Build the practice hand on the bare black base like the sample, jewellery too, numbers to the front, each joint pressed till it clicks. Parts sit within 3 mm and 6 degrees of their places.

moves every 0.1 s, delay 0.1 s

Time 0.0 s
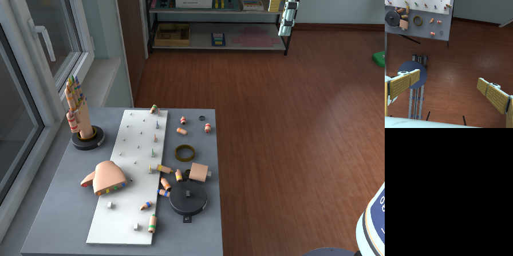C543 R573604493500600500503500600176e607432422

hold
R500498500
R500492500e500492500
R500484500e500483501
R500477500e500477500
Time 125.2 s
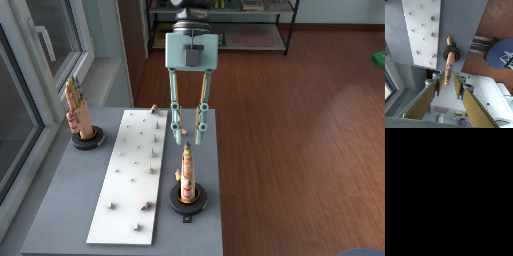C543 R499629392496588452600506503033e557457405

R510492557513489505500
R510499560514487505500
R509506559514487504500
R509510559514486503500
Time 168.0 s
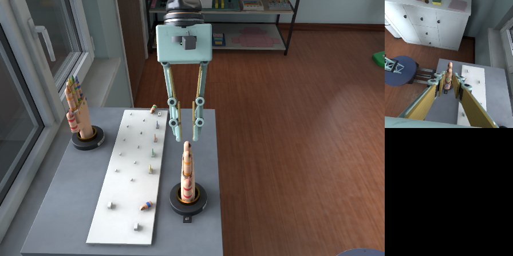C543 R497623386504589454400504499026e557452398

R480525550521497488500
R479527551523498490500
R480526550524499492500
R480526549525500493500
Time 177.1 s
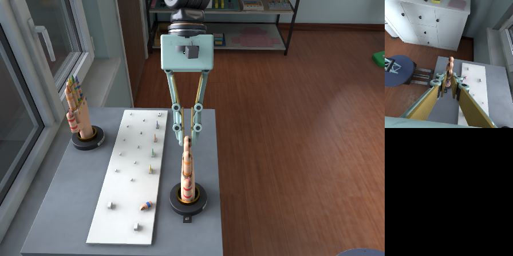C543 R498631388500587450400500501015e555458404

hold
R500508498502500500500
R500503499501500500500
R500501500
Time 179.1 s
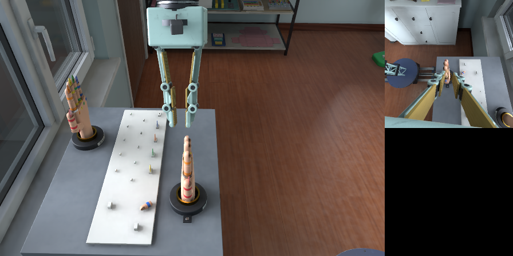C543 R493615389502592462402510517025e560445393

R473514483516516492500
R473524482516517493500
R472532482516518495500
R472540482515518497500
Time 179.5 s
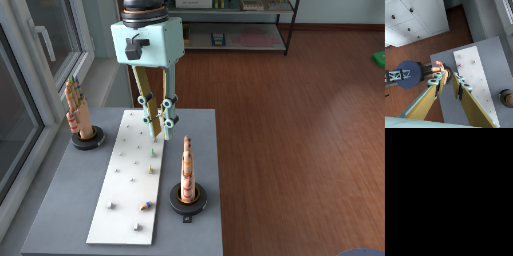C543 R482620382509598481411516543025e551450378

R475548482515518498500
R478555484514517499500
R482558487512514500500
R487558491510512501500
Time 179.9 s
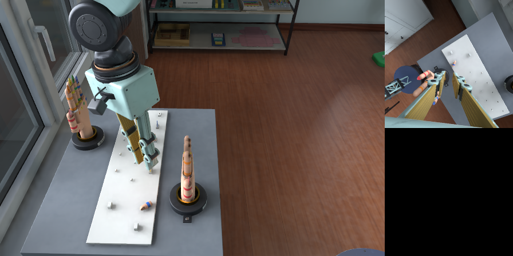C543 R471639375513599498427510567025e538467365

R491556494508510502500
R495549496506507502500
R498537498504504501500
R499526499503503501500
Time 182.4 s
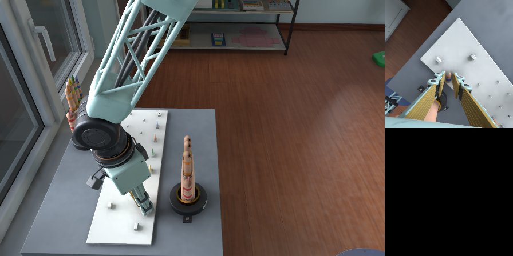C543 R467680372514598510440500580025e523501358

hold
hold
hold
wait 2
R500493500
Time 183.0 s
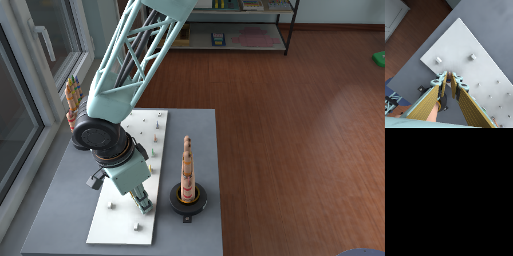C543 R467680372514598510440500580014e523501358

R500485501499499501500
R499471503496498502500
R497461508492497503500
R495454516488495504500
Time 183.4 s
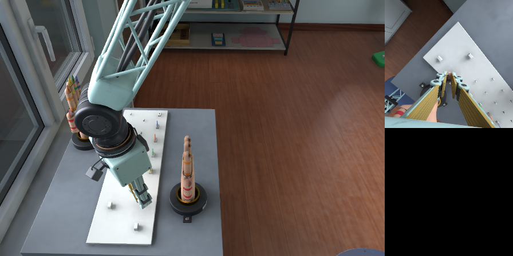C543 R466672373511599508438501579014e525495359

R493452523485493506500
R492455530483493507500
R493458533482493507500
R496463533481492507500
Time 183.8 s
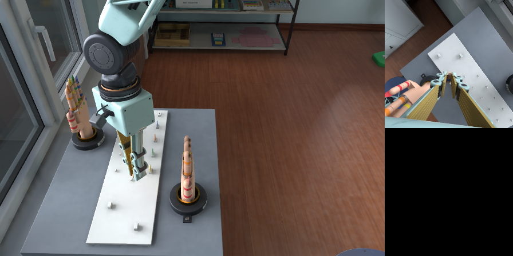C543 R464652383502599489431509571014e534478374

R498466532480491508500
R501468531479490510500
R504470530477490511500
R509472527475489511500
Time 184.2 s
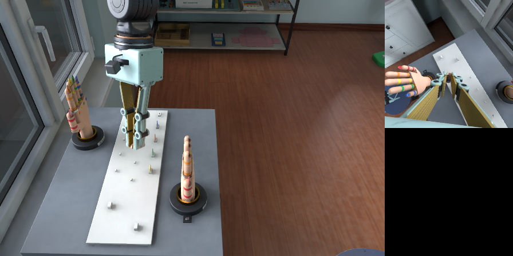C543 R464638396493593463420517558014e543473395

R516475522473488512500
R523478516472488513500
R530482508471488513500
R535486501471487513500
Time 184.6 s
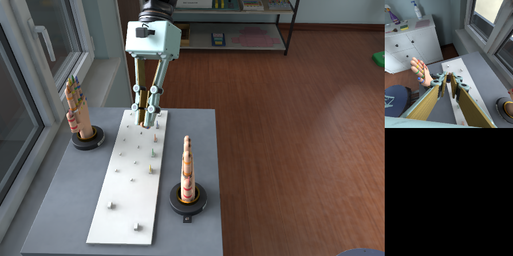C543 R472628404487573433409518537014e550478418

R539492492471486513500
R542497486471487512500
R541503482473488511500
R536508483477489509500
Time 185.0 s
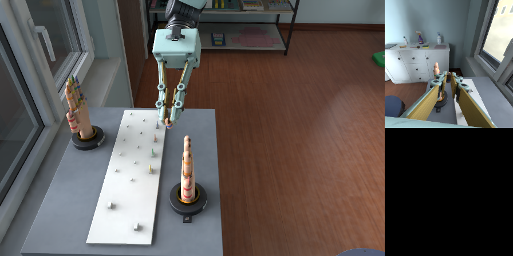C543 R488625400490541409401509515014e554493434

R525510486482491507500
R515511490487493505500
R507511495492495503500
R503509498
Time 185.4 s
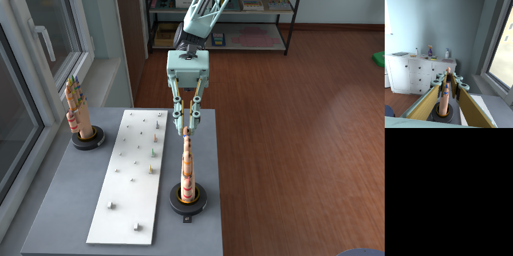C543 R498629395498520402400501502014e552511440

R501506499498499500500
hold
hold
hold
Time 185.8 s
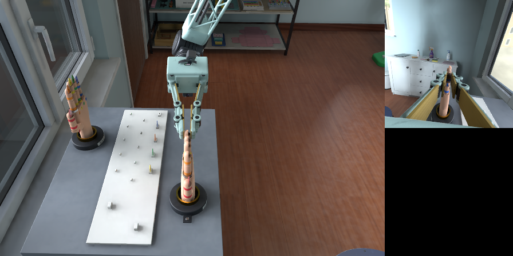C543 R498631395499517401400500501014e550517440

hold
hold
R500502500501500501500
R500505500
R500506500
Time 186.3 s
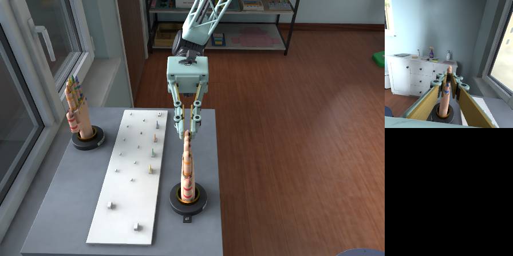C543 R498631395499517402400500501014e550517440

R500506500500501500500
R500505500
R500505500
hold
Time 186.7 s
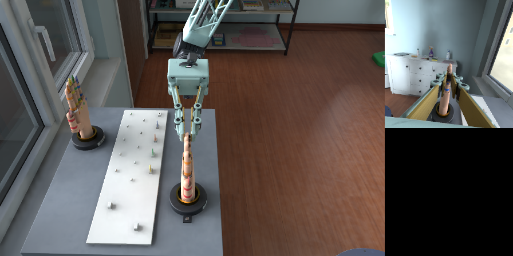C543 R498633395499517402400499501014e550519440

hold
hold
R500505499
R500506499502500500500
R500508499503500500500
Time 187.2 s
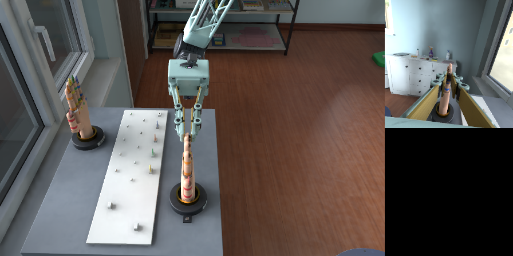C543 R498633395498517401400499501014e550520441

R500509499504500499500
R499509499504500499500
R500508499504500500500
hold
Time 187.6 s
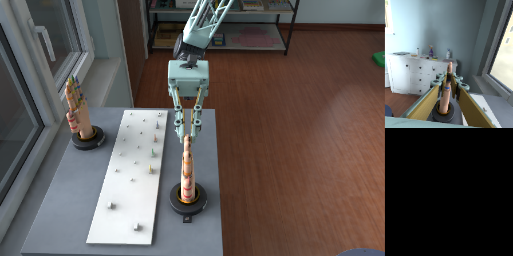C543 R498635395499519402400500501014e550519440

hold
R500505499501500500500
R500502499500500500500
R500500499500500500500
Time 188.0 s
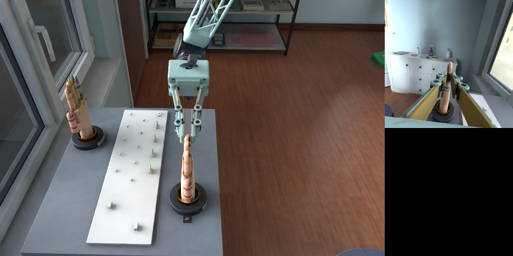C543 R498635395498519402400500502014e550519440

R500499499500500500500
R500499500499500500500
hold
hold
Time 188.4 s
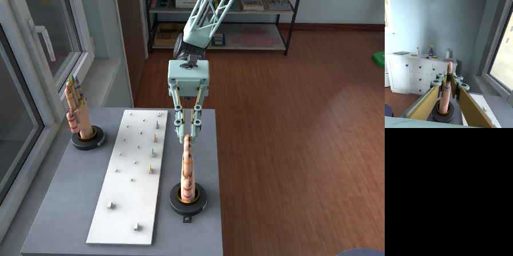C543 R498635395498519402400500502014e550519440

R500499500500500500510
hold
R500499500
hold
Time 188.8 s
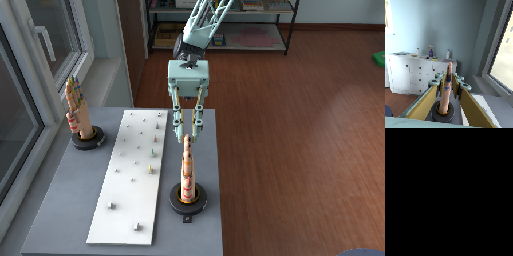C543 R498634395499518402400500501024e550519440

R500499500
R500494503
R499489508501500500500
R496491517509500500500
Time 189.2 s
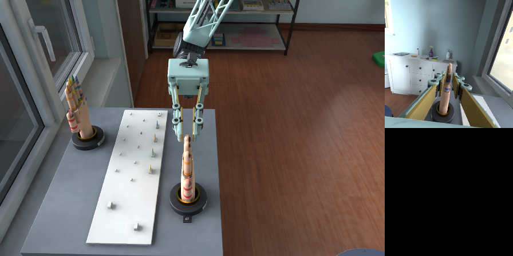C543 R498632396498518402400500502024e550519440

R491499526519500500490
R485510536526500500500
R480521545530500500500
R477527549530500500500
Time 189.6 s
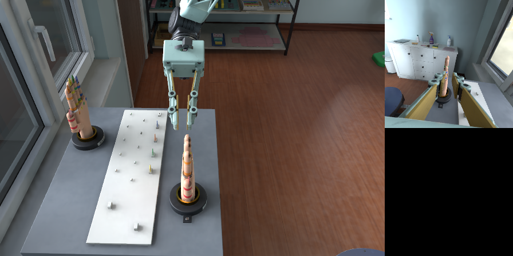C543 R494634408498543410400500502016e553506440

R477527549530500500500
R477530548530501500500
R477531548530501500500
R477531547530501500500
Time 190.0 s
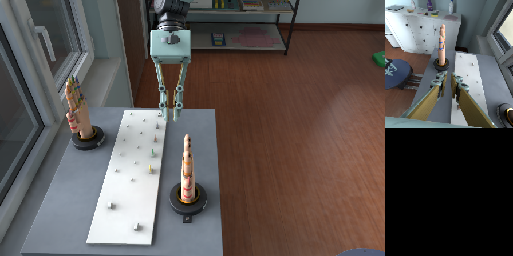C543 R485646429499574433400501502014e553500437

R477531546531501501500
R478531545531501501500
R479530542530501501500
R483527534527501500500
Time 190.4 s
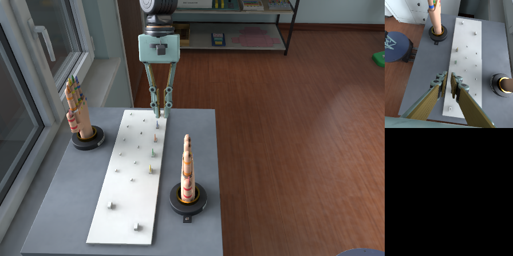C543 R476659449500594466400501503014e549499431

R487521525523500500500
R491514516518500501500
R494510510514500501500
R497507505511500501500
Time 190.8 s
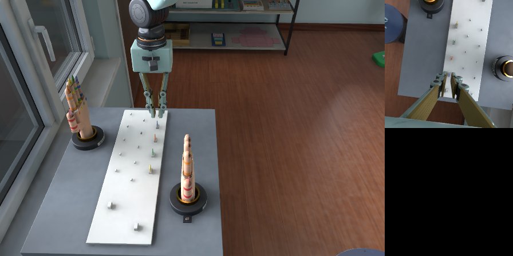C543 R471667458500600491400500503014e544500424

R498504502507500501500
R500502500504500500500
hold
hold
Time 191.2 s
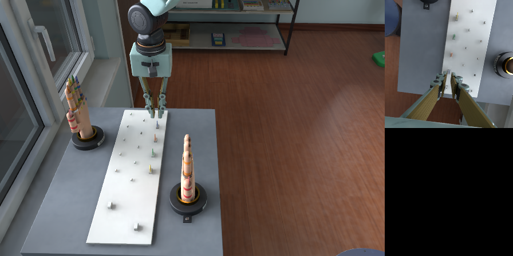C543 R470668459499600499400499503014e543499421

hold
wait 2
R501501500
hold
hold
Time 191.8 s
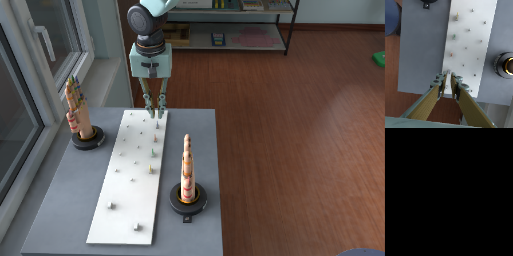C543 R471669459500600500400500503014e543499420

hold
R500507500
R500513500
R500516500
R499513500
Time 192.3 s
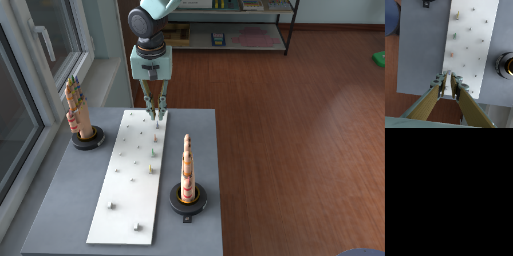C543 R471672459500600500400500503014e542501420

R500510500
R500508500
R500503500
hold
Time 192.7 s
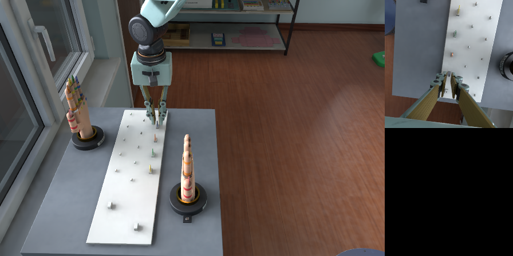C543 R471676459500600500400500503014e541505421

R500500500501500500486
hold
R500500500500500500500
R500500500
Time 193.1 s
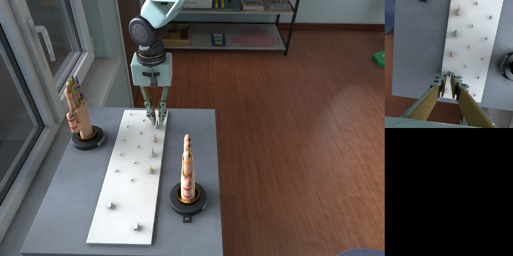C543 R471676459500600500400500503013e541505421

hold
hold
hold
hold
R500493500
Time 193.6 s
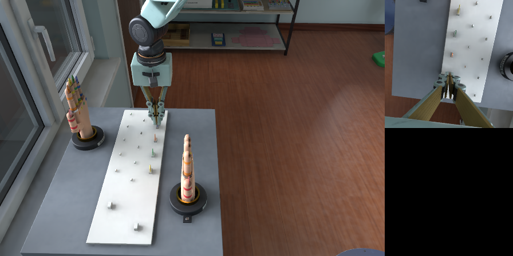C543 R471676459500600500400500503001e541505421

R500485498
R499474489
R499468478500501500500
R502463467
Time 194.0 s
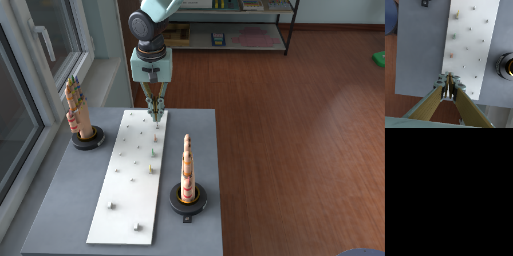C543 R470671458499600500400499503001e542499419

R506462461500500499500
R510463458
R513463457499499498500
R514464457
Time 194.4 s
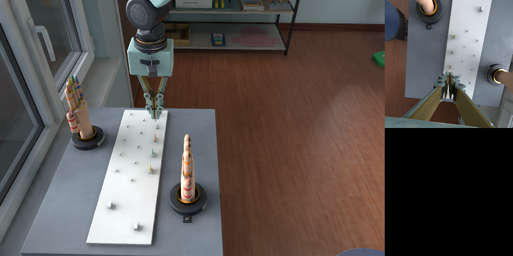C543 R472655442497600502400497504001e544480408

R516466457
R518467457498499497500
R519467457
R521468457498499498500
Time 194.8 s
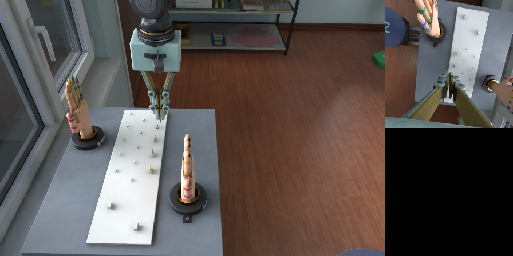C543 R479640424497600502400497502001e549462396

R523469457498499498500
R525471458498498498500
R525473459
R525478464
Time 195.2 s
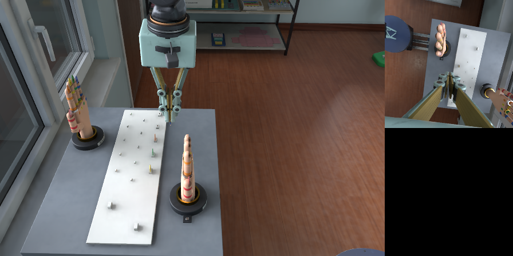C543 R488626405497600502400497501001e556446383

R523483470499500497500
R519491479
R514497486498501497500
R508503494
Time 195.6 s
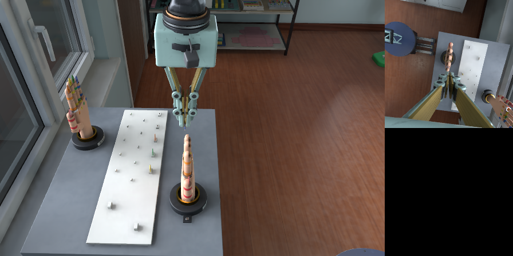C543 R497619392498600502400498500001e562436375

R504505499
R501504500
hold
hold
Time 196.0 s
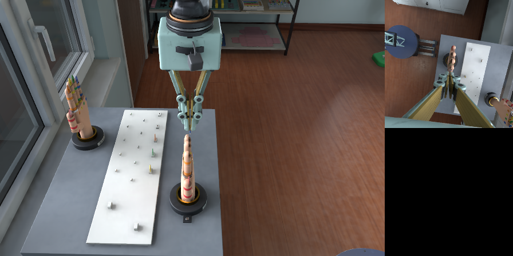C543 R500620391500600500400500501001e562437375

hold
R500504500
R500508500
R499509501501500501500
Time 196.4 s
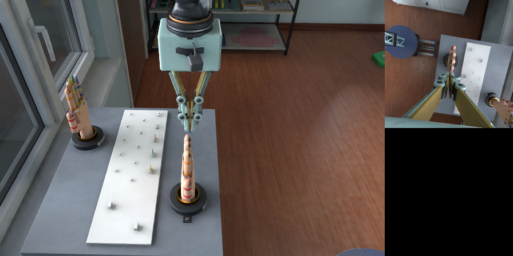C543 R500621391500600500400500501001e561437375

R499506500
R499504500
R498504500500500500500
R499505500
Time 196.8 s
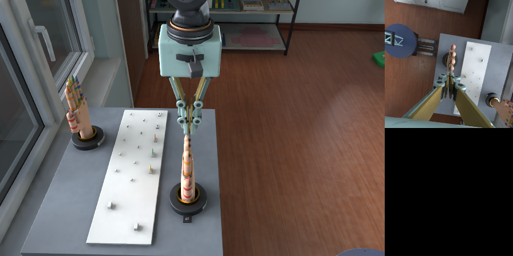C543 R499624391500600501400500501001e560439375

R500505500
hold
hold
R500500500
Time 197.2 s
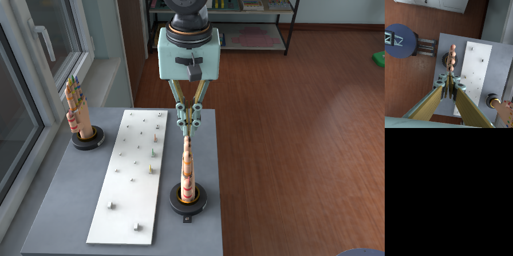C543 R499625391500600500400500501001e559440375

hold
R500501500
R500502500
R500503500
R500505500
R500508500
R500510500
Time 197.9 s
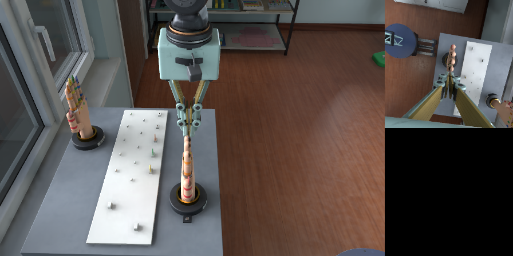C543 R499626391500600500400500501001e559440375

R500511500
hold
hold
R501507499
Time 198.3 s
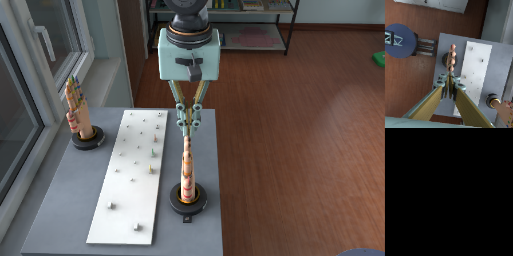C543 R499626391500600500400500501001e558441376

R501502499
R500500500
R500499500
hold
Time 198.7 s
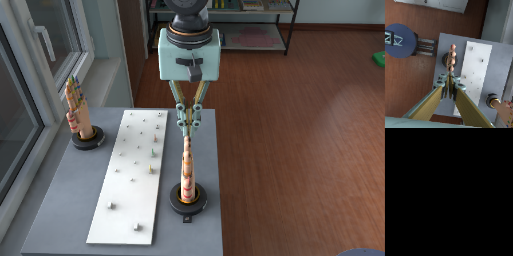C543 R499626391500600501400500501001e559440375

hold
R500499500500500500510
R500499500500500500505
hold
hold
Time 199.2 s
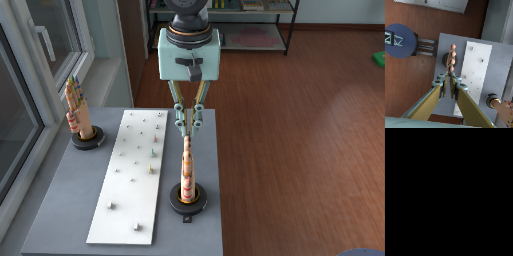C543 R499626391500600501400500501011e559440375

R500496500
R500490500
R497483506
R490479517
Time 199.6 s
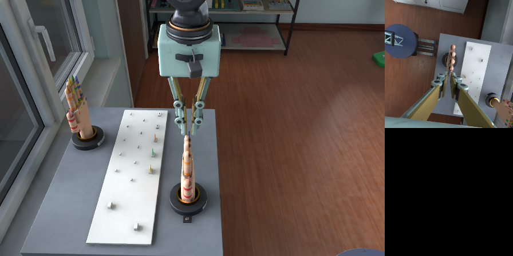C543 R499623391500600501400500501011e560439375

R482485530500500500503
R475498540
R472513546
R471521547500500500500
